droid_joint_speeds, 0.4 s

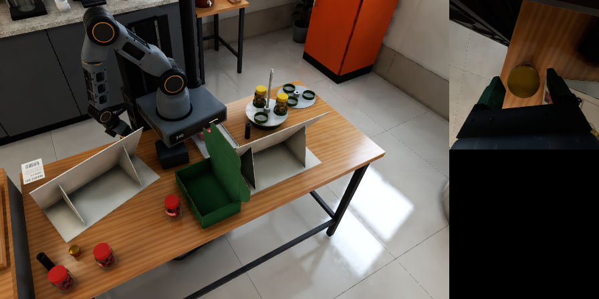R joints 101 32 138 -24 33 -10, -26 -211 892, -15 38 -91, 93 38 1, 76. Torso joints 580. Base. Camera 1053 -457 1864, -55 41 -73, 59 81 0

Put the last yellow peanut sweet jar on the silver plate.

[0.00, 0.00, 0.00, -0.01, 0.00, 0.00, 0.61, 0.000, 0.000, 0.000, 0.000]
